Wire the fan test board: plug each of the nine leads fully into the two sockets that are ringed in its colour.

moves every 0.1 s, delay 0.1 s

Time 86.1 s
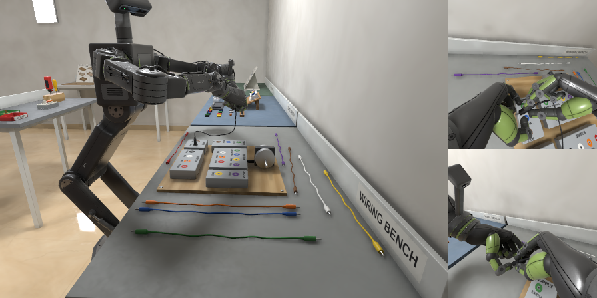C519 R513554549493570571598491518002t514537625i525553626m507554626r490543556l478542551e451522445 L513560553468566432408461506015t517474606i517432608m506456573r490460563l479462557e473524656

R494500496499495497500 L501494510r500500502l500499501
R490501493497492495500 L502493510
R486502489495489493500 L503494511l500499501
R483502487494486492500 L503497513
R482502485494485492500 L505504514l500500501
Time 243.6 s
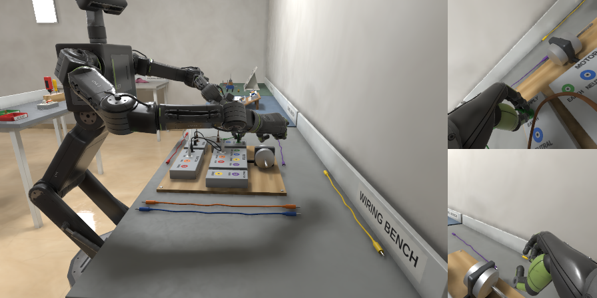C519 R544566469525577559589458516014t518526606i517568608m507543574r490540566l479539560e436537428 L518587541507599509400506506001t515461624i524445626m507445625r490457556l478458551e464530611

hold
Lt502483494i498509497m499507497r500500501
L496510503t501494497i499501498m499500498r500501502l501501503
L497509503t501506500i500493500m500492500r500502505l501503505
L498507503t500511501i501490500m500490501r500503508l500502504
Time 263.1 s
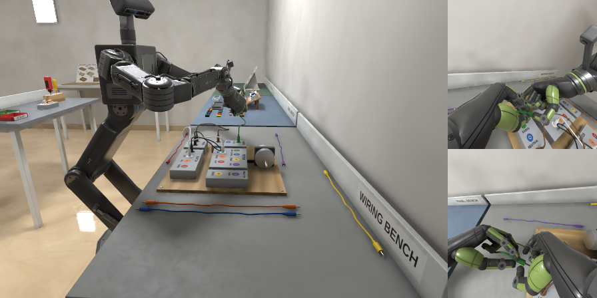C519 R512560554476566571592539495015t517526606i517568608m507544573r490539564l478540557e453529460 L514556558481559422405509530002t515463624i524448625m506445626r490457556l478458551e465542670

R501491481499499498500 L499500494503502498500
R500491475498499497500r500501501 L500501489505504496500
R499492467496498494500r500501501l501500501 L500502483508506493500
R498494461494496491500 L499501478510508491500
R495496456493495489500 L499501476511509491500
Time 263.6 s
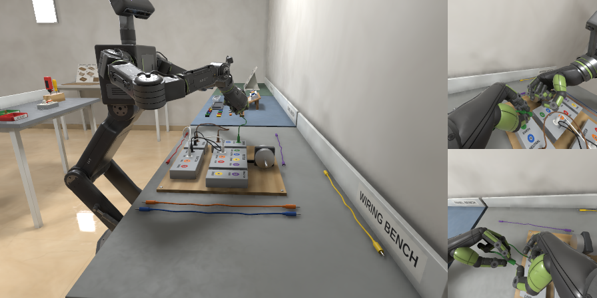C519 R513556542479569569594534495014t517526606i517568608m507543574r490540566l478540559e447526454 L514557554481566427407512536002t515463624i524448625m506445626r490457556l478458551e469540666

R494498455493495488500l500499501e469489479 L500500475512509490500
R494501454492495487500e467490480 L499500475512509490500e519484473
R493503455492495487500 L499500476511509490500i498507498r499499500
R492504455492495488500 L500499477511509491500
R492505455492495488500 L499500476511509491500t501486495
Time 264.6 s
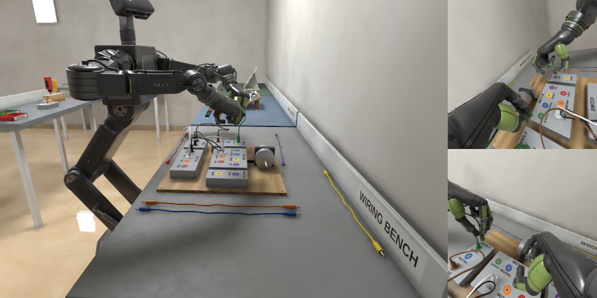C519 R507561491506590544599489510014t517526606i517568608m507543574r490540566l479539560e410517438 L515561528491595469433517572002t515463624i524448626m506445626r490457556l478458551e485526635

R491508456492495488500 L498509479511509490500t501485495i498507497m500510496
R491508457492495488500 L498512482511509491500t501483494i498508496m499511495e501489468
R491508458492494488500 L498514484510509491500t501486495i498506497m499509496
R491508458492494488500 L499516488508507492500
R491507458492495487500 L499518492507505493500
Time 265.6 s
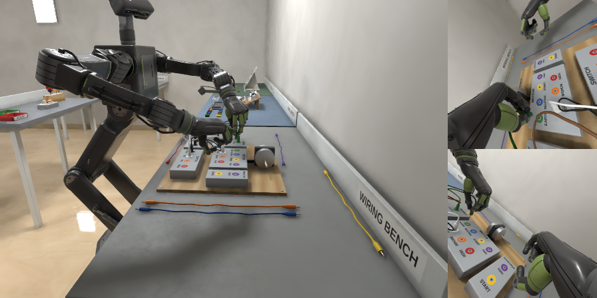C519 R501570450536590525585458531014t517526606i517568608m507543574r490540566l479539560e395510437 L515574515511599497455507589001t516463624i524449625m505445626r490457556l478458551e485523613

R497500493498499498500 L499503501
R498500492499499497500 L499503501
R498501492499499497500 L499503501
R498500493499499497500 L499503501
R497501493498499497500 L499503501
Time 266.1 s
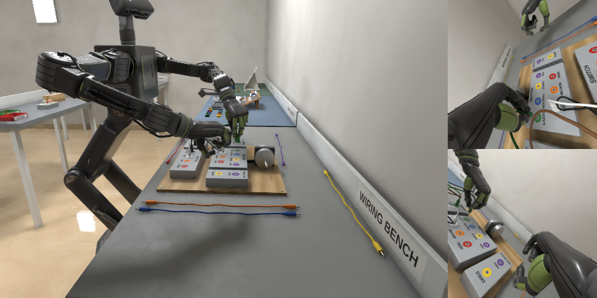C519 R501571445539589523583455534014t517526606i517568608m507543574r490540566l479539560e394512438 L515577515511599497455507589000t516463624i524449625m505445626r490457556l478458551e484524613

R497501491498499497500 L499504501
R497501488498499496500 L499505501
R497500492 L499504501
hold
hold
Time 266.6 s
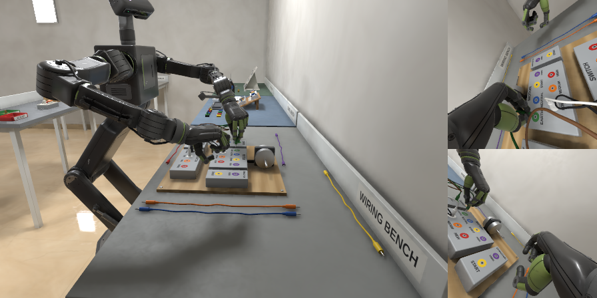C519 R500572439544588520579452537014t517526606i517568608m507543574r490540566l479539560e393517438 L515580514511599497455507589000t516463624i524449625m505445626r490457556l478458551e484526612

hold
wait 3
R499497502 L499498502
hold
Li498505498m500510495
hold
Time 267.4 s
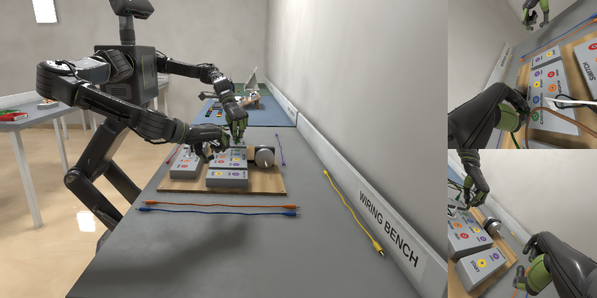C519 R500572440543588520580452537014t517526606i517568608m507543574r490540566l479539560e393517438 L515580515511599497455507589000t516463624i524449625m505445626r490457556l478458551e484526613

hold
L499500501501500499500
L499502500502500499500
L500504499503500498500
L500505499503500497500
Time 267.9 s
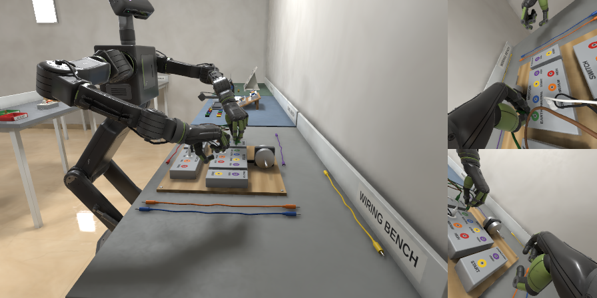C519 R500572440543588520580452537014t517526606i517568608m507543574r490540566l479539560e393517438 L515580515512599499455506589001t516463624i524449625m506445626r490457556l478458551e484526612

L500505500502500498500
L500505500502500499500
L500505501e497509495
L499504501e497511496
L499503502e498507497
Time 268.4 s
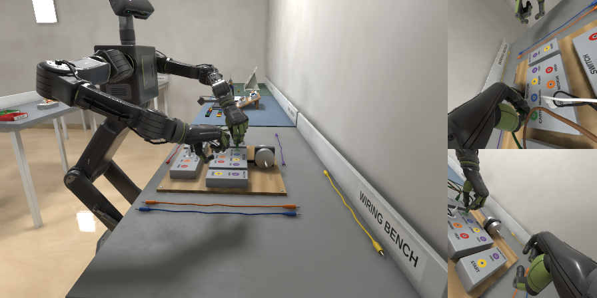C519 R500572440543588520580452537014t517526606i517568608m507543574r490540566l479539560e393517438 L516584514515599503456504589001t516463624i524449625m506445626r490457556l478458551e483527609

Re501502500 L499503502t500484495i498507498e499503497
Lt501483493i497507497m500511494e499503497
Lt501481493i497508497m500512494
hold
hold
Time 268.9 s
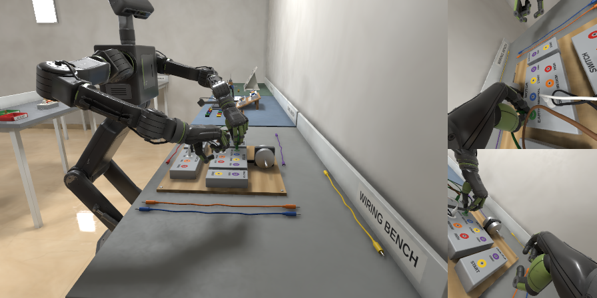C519 R500571440543588520580452537014t517526606i517568608m507543574r490540566l479539560e393517438 L516585514515599503455504589001t516463624i523449625m506445626r490457556l478458551e482530609

L499502501
L499503502500500501500
L499506502
L499509503501500501500
L498511503
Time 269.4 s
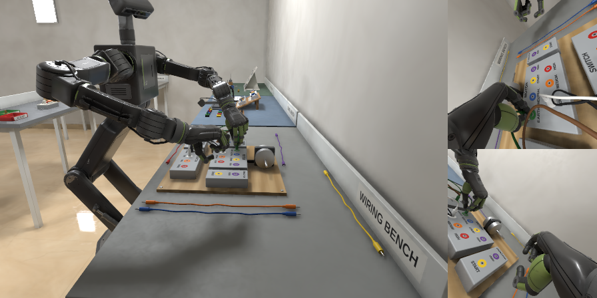C519 R500571440543588520580452537014t517526606i517568608m507543574r490540566l479539560e393517438 L516585514514599503455504589001t516463624i523449625m507445626r490457556l478458551e482530609

L499512503
L499511504
L499511504
L499512504
hold
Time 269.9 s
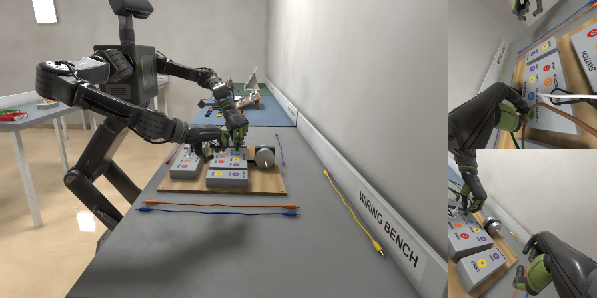C519 R499571440544588520580452537014t517526606i517568608m507543574r490540566l479539560e393517438 L516587514515599503456504590000t516463624i523450625m507445626r490457556l478458551e482531609

hold
R499498507499497499500t500502500i500498499 L499511504t501490497i499504499m499506498
R496497515498494499500t500505499i500495498m500500498r500500498l500501498 L499510504t501500500i500501500m500501500
R493496526497489499500t500502499i500498499m500501500r500500499l500500499 L499509503t500502500i500498500m500498500
R491495536497486498500t501505498i501495498m500500498r500500498l500500498 L499507503t500504500i500496500m501496500
R489494542496484498500t500499500i500499500m500500501r500500501l501500501 L499501502t499510500i500486500m500490499r500501502l500501501
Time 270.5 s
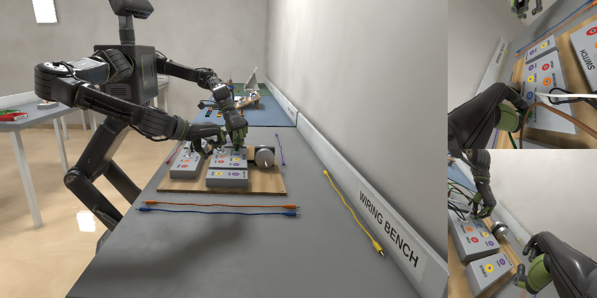C519 R498571448542588523574452548009t517530605i518565607m507544573r490540565l478539559e391518438 L515588514514599504456503590004t516464625i524449625m507442627r490457556l478458551e482531609

R487493545496482498500t500502500i500496500m500500498r500500499l501500499 L499497502t499510500i500484500m500490499r500502506l500500503
R486493545496482497500t500497502i499503502m500500501r500500501l500500501 L499495501t500505500i500484499m499493499r500501504l500501503
R486494544496482497500t500498501r500500501l500500501 L499494500500500500500i500495500m500499500r501503504l501502506
R487495544496482497500e507492498 L499492499t500499500i500501500m500502500r500502504l501501503
R488496545496482498500i500501500e511489497 L499488500t500499500r500501505l500500503
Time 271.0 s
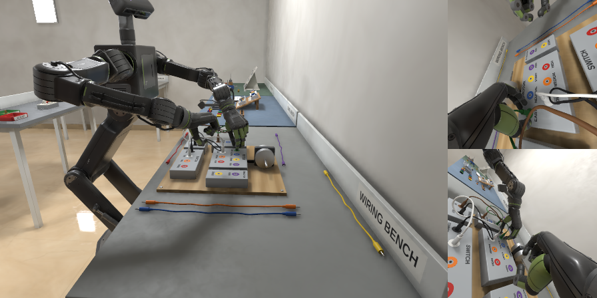C519 R492568469539588529554453570009t517529606i518565608m507543573r490540565l479539559e390518438 L515588515513599504455502589026t515473624i524431625m506433625r490459561l478460555e482531609

R488496545495482498500e513491498 L498479503l500500502
R487496545495482497500e514494498 L497470505l501501502
R487496545496483497500 L496461506l501501502
R487497544496483498500 L496456508
R488497544496482498500 L496453508e505472504
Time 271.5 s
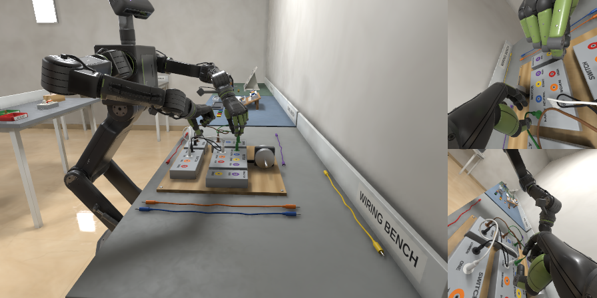C519 R484567496532589533522459588011t517529606i518566608m507543574r490540566l479539559e397513437 L515572516514599504455502589023t515472625i524434625m507435626r490460566l479461559e484525611

R488498545496482498500 L495453508e504467506
R488499545496483498500 L495455510500499500500e503469507
R488499545496483497500e531498503 L494457514500498500500e502474510
R487499545496482497500e534501505 L493463524500495501500
R487499545496482498500e539498509 L492470534500492501500
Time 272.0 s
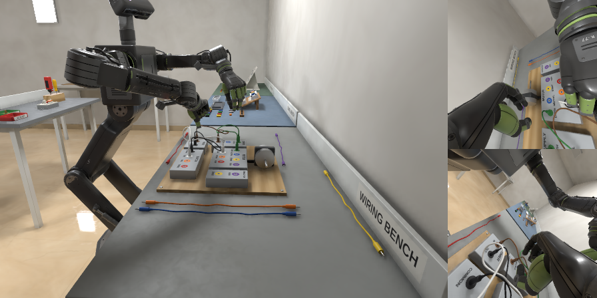C519 R478567520524590536489466593011t517529606i518566608m507543574r490540566l479539559e412509438 L512548522514599504453503588023t515472625i524434625m507435626r490460566l479461560e486509616

R488499546496482497500e542492512 L491477543499490501500
R488501546496483497500e545493517 L489486549499489502500
R488501545496483497500e547491522 L489491552499488502500
R488502544496482498500 L489493552499488501500
R487504544495482498500 L489497553499488501500
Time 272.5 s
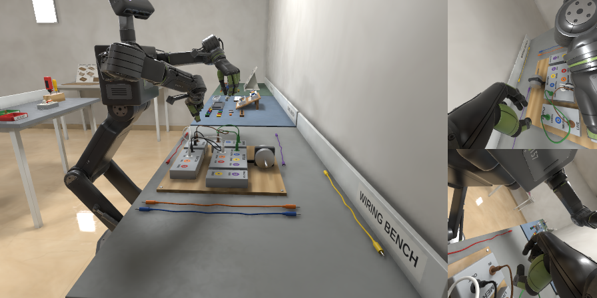C519 R471568544516592535457475587011t517529606i518566608m507543574r490540566l479539559e436505446 L507539546511599504436503577023t515472625i524434625m507435625r490460566l479461560e485503637

R487504545496483497500 L489499553499487502500
R488504545496483497500e545493542 L489500553499487502500
R488506544496483497500e543493549 L489501553499488502500
R488507545496483497500e539497552 L489502553499488502500
R488508545496482497500e535501555 L489502553499488501500
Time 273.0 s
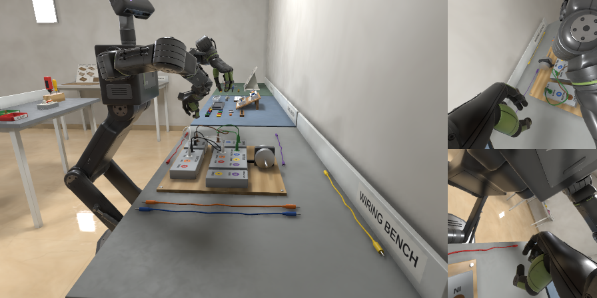C519 R465571568509594532430484569011t517529606i518566608m507543574r490540566l479539559e462502468 L502539575507600504420504560023t515472625i524434625m507435625r490460566l479461560e478504661

R488509544496482497500e530504558 L490502553500488501500
R487510543496483498500e524506559 L490503552500488502500
R487512542496483498500e518508558 L489503551499488502500
R488514541496482497500e513511560 L489502551499488501500e459504536
R488517540496482497500e508514560 L489502551499488501500e454502535
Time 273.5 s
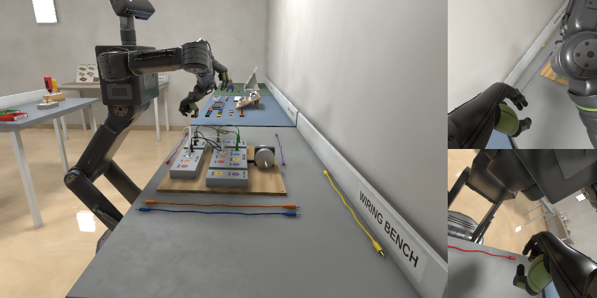C519 R458578592504597526410492543011t517529606i518566608m507543574r490540566l479539559e477504500 L496541604504600503408503540023t515472625i524434625m507435625r490460566l479461560e461507685

R489519538496483497500e504522557 L489502551499488501500
R489523535496483497500e498536552 L489502551500488502500
R490525533496483497500e492544549 L490501550500488502500
R492526526497486498500e489541541 L490500548499488501500
R494524519498490498500e487536531 L491499544499489501500
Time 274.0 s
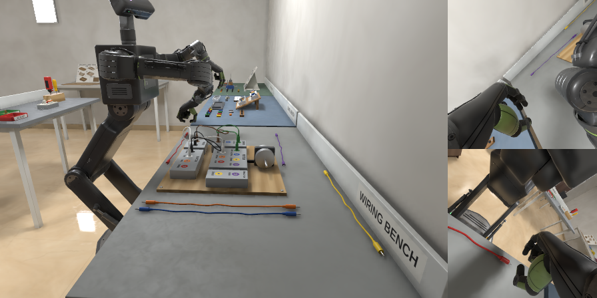C519 R453590612501598519401498512011t517529606i518566608m507543574r490540566l479539559e478519530 L491542633501600501402501518023t515472625i524434625m507435625r490460566l479461560e433508701

R496519509499494499500e490527518 L492499533500492501500
R498511503500497499500e494514509 L495498521500495500500
R500506499e497507504 L498499509500497500500
hold
hold
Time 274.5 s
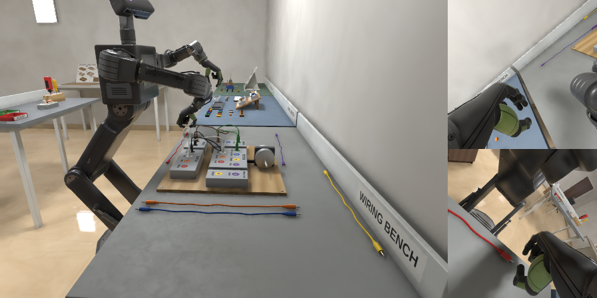C519 R452598616500598518400500503011t517529606i518566608m507543574r490540566l479539559e474531538 L488542646500600500400500507023t515472625i524434625m507435625r490460566l479461560e416509705

hold
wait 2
R499499498 L499498498
R499500497 L499498497
hold
hold
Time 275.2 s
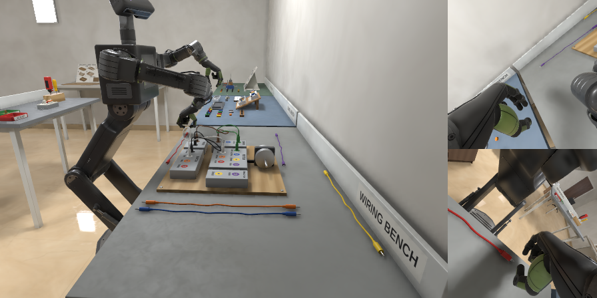C519 R452598616501598518400500503011t517529606i518566608m507543574r490540566l479539559e474531538 L488542646500600500400500506023t515472625i524434625m507435625r490460566l479461560e416509705

hold
R499500497
R499502495e499508497
R500505491499501500500e498515492 L499499498
R500507489e497517490
R500509489500501500500e497515491
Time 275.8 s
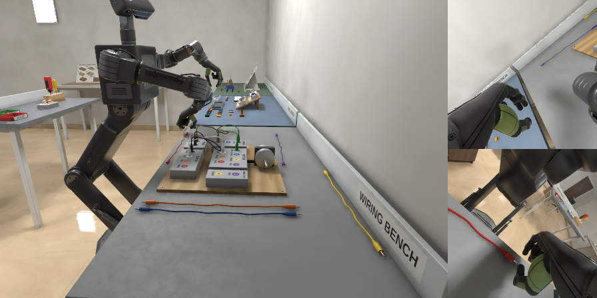C519 R452599614501599517400500504011t517529606i518566608m507543574r490540566l479539559e473535536 L488543645500600500400500506023t515472625i524434625m507435625r490460566l479461560e417509705

R499510492e496514493
R499509495e496512497
R499507498e496510500
R499505499e496509501
R499503499e496508501
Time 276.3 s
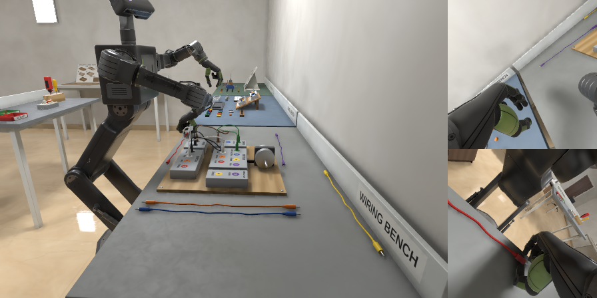C519 R452605611501598517400500505011t517529606i518566608m507543574r490540566l479539559e472542532 L488543645500600500400500507023t515472625i524434625m507435625r490460566l479461560e416509705

hold
hold
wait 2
Rt500505500i500495500
hold
hold
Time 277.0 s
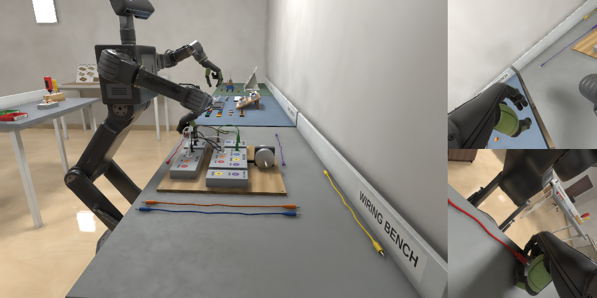C519 R452605611501599517400500505009t517529606i518565607m507543574r490540566l479539559e471544532 L488542645500600500400500506023t515472625i524434625m507435625r490460566l479461560e416509705

Ri500495500
Rt500501500
Rt500501500i500496500
Ri500501500
Rt501502498i501497498r500500499l500500499
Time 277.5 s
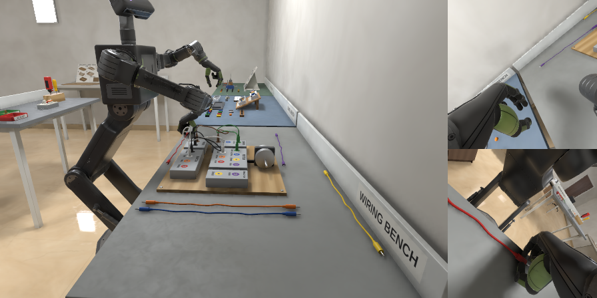C519 R452605611501599517400500505002t517534607i518558608m507543574r490540566l479539559e471544532 L488542645500600500400500507023t515472625i524434625m507435625r490460566l479461560e416509705

Rt501506497i501494497m500500497r500500497l500500497
Rt501508495i502491495
Rm500500497r500500497l501501497
R499497499t501509496i502491496m500500497r500500497l501501498
R499495499i501491496m500500497r500500497l501501498e498504500 L499499500
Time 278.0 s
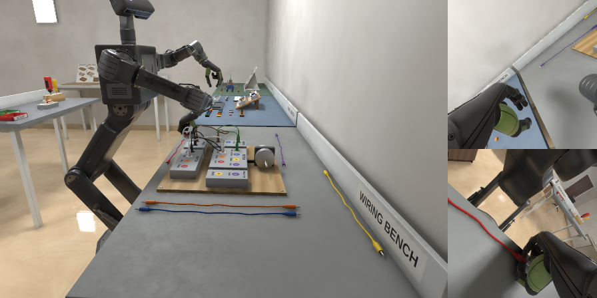C519 R452606611501599517400500505000t518535605i519557607m507543571r490540563l479539556e471544532 L488542645500600500400500507023t515472625i524434625m507435625r490460566l479461560e417509705

R499493499500501500500m500500497r500500497l500500498e497507500 L499500502
R499491499m500500497r500500497l500500498e498504499 L500500502
R500487499500503500500 L500500501
R500484499500505501500i502491495m500500497r500501498l500501498 L500500501
R501481498501507501500
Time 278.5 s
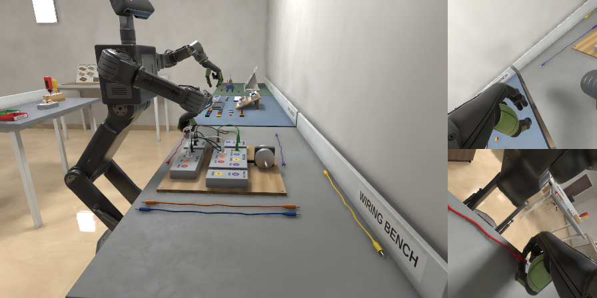C519 R452601611501599517400500507000t518535606i519557608m507543566r491540559l479540553e470545530 L489543646500600500400500507023t515472625i524434625m507435625r490460566l479461560e416509705

R502478498501508502500
R502475497501511502500m500501498r499501499l500501499
R503473497501513502500
R505472496502515503500e508485483
R505471496502516504500r500501499e508484481
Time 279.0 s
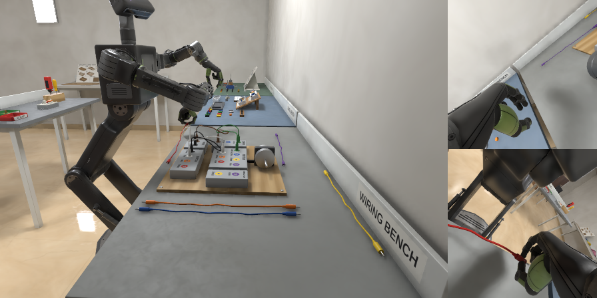C519 R454590610501598518403496525000t518535606i520556608m507544563r490541557l478542551e473542524 L489543647500600500400500506023t515472625i524434625m507435625r490460566l479461560e415509705

R505471495502517504500
R506471496502518504500
R507471495502518504500
R507471495502518503500
R508472495502518503500
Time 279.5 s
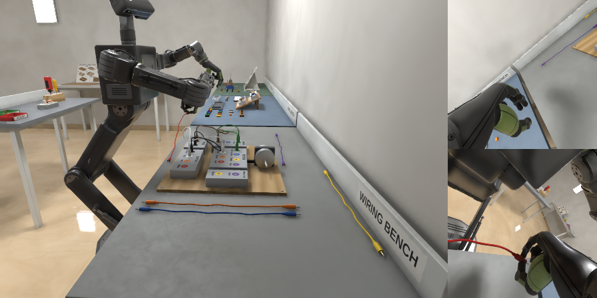C519 R457574608500598522417488555000t518535606i520556608m507545563r490542556l478542551e475535512 L489543647500600500400500507023t515472625i524434625m507435625r490460566l479461560e415510705

R508472495502518504500
R508471494502518504500e502483483
R507471494502519504500
R507472494502519504500
R507472495502518504500e499490487
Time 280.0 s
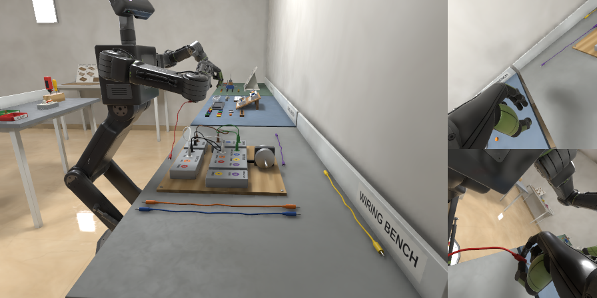C519 R462559605501597525442481579000t518535606i520556608m507545563r490542556l478542551e476528502 L489543647500600500400500507023t515472625i524434625m507435625r490460566l479461560e415510705

R508471495501518503500e499491488
R508471495501518503500e500485489
R507472495502518504500e500480489
R506471495502518504500e499481488
R506470495502518504500e499480491 Le500499500
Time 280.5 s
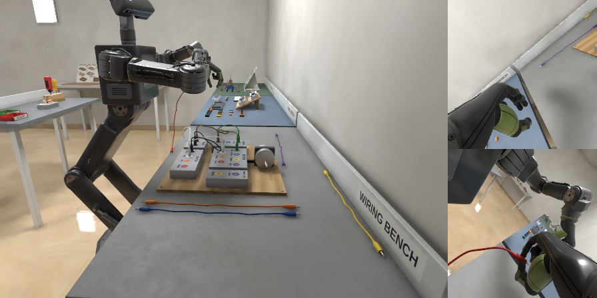C519 R467544603503596526473475593000t518535606i520556608m507545563r490542556l478542551e476520495 L489543647500600500400500506023t515472625i524434625m507435625r490460566l479461560e415510705

R506471495502518503500
R505471495502518503500
R504467496502516503500
R503465497501514503500
R502463497501513503500
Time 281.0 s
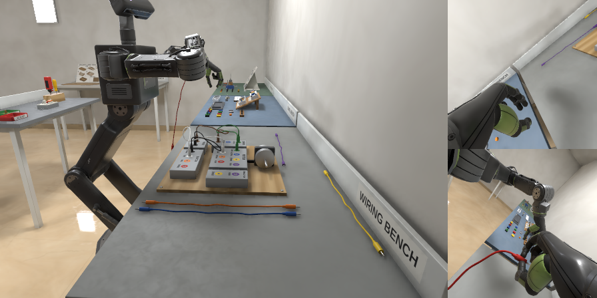C519 R471529601506596528504472596000t518535606i520556608m507545563r490542556l478542551e475508491 L489543647500600500400500507023t515472625i524434625m507435625r490460566l479461560e415509705

R501461498501510502500
R501459498501508502500
R500456498501506501500
R499454498501504501500t502508497i501490494m500501500r500501499e495471507
R499452498e494471507
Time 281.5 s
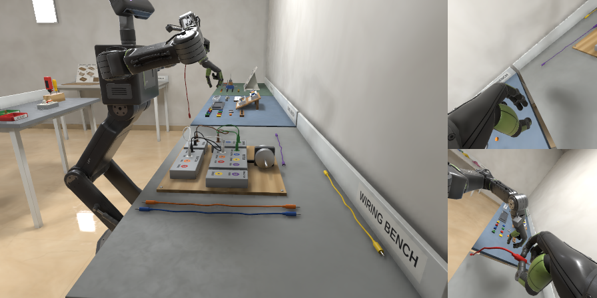C519 R473506600508596528525471592000t518535605i520556608m507545563r490542556l478542551e474494493 L489543647500600500400500506023t515472625i524434625m507435625r490460566l479461560e415509705

R499452497500501500500
R500455493500501500500
R501460488500502500500
R503465481500503500500
R504470476500504500500
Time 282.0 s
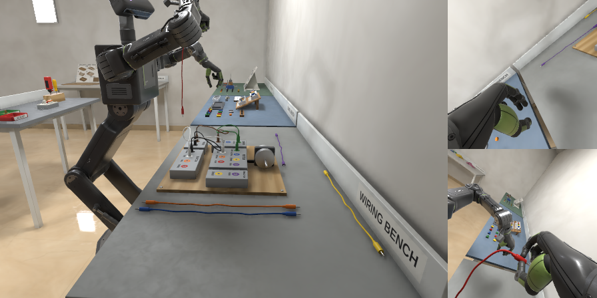C519 R473482598508596528528471591001t518535606i520556608m507545563r490543556l478542551e470481495 L489543647500600500400500507023t515472625i524434625m507435625r490460566l479461560e415509705

R506476470500505500500
R507482465500506500500
R509488459500507500500e488500472
R510492454500508500500e486503468
R511496450500509499500e485508466
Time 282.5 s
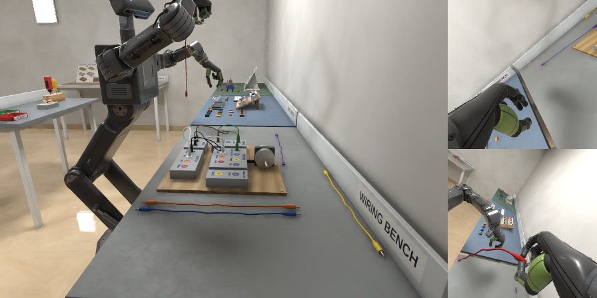C519 R478471581511596527538471588001t518535606i520556608m507545563r490543556l478542551e465477485 L489543647500600500400500507023t515472625i524434625m507435625r490460566l479461560e415509705

R512499448500510500500e484511466
R513499447500510500500e483512468
R513499447500510500500e482511471
R512499447500509500500e481512472
R512499447500509500500e480511474
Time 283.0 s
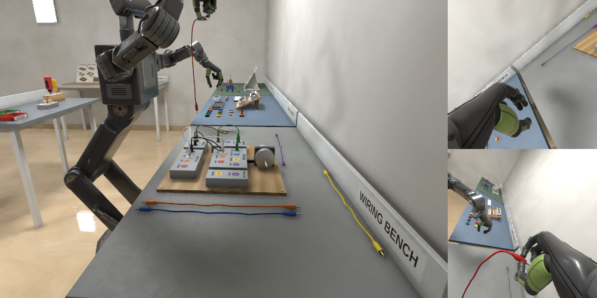C519 R485470553516595525553470579001t518535606i520556608m507545563r490543556l478542551e456483467 L489543647500600500400500507023t515472625i524434625m507435625r490460566l479461560e415510705

R512499448499510500500e480510477
R512499448499510500500e480508480
R512499447500510500500
R512499447500510500500
R512499448500509500500
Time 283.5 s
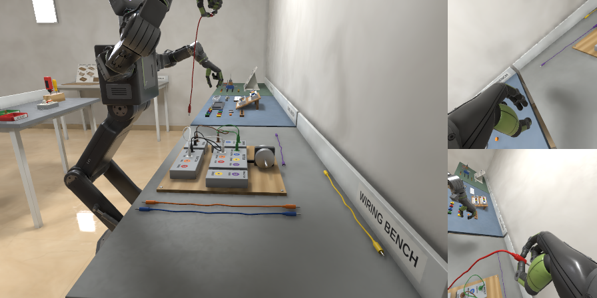C519 R493470525520595522566470568001t518535606i520556608m507545563r490543556l478542551e444489455 L489543647500600500400500506023t515472625i524434625m507435625r490460566l479461560e415510705

R513499448500509500500
R513500448499510500500e485503490
R512499448499510500500e484499491
R512499448500510500500e487499493
R512499449500510500500e491501495
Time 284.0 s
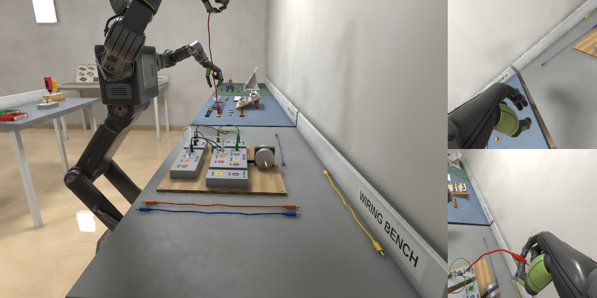C519 R501470496524596518578471555001t518535606i520556608m507545563r490543556l478542551e436492448 L489543646500600500400500507023t515472625i524434625m507435625r490460566l479461560e415509705

R512499452500509500500e494500497
R511499457499508500500
R509499463499507500500
R507499468500506499500
R506499474500505499500
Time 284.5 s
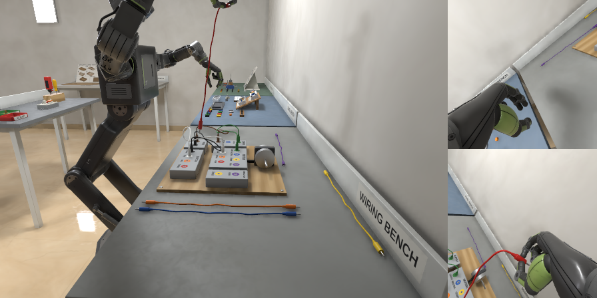C519 R507470470526596514586471542001t518535606i520556608m507545563r490543556l478542551e433492447 L489543646500600500400500507023t515472625i524434625m507435625r490460566l479461560e415509705

R504499479499504500500
R503498486499503500500
R501498491500502500500
R500499496500502500500
R499499499
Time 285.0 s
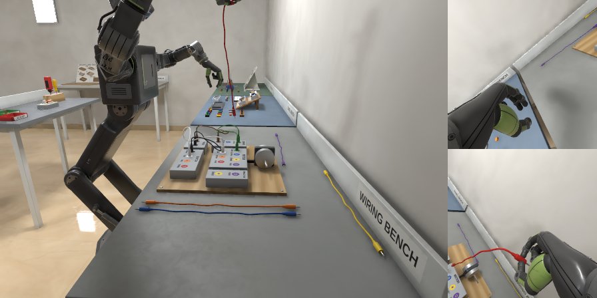C519 R510470460527596512588471537001t518535606i520556608m507545563r490543556l478542551e433491447 L489543646500600500400500506023t515472625i524434625m507435625r490460566l479461560e415509705

hold
hold
hold
hold
R499499502 L499500501
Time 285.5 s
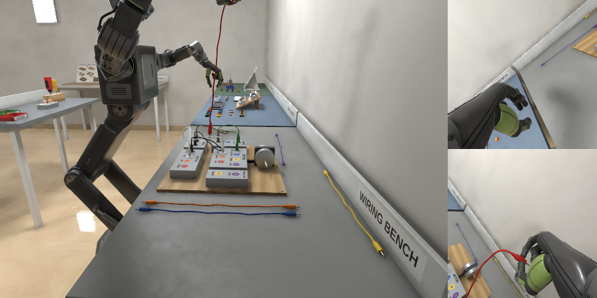C519 R510470459527596511589471536001t518535606i520556608m507545563r490543556l478542551e433491447 L489543646500600500400500506023t515472625i524434625m507435625r490460566l479461560e415509705

L499500502
hold
hold
L499499500
hold
